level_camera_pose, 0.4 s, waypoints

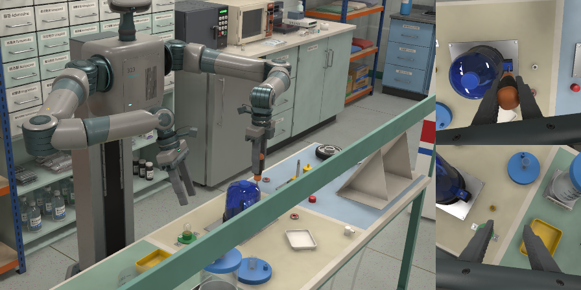R -68 820 1563, 32 94 -11, -32 0 -95, 56. L 166 829 1805, 0 100 0, 54 0 84, 29. Base. Camera 1020, 1 38 92, 100 -3 0
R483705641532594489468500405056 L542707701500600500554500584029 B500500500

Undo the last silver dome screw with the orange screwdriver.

L542708702499600500451500587019
